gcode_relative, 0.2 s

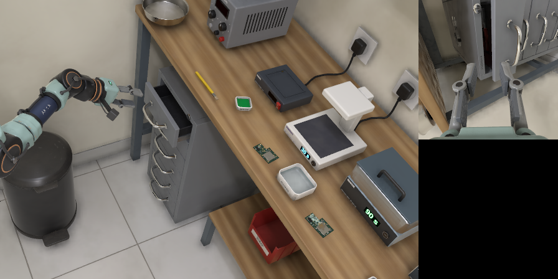R 475 246 162, 86 1 -52, -52 0 -86, 34. Camera 29 -680 1199, 42 50 -75, 86 -48 16

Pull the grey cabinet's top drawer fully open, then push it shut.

G91 G1 X-0.1 Y-0.1 Z-12.6
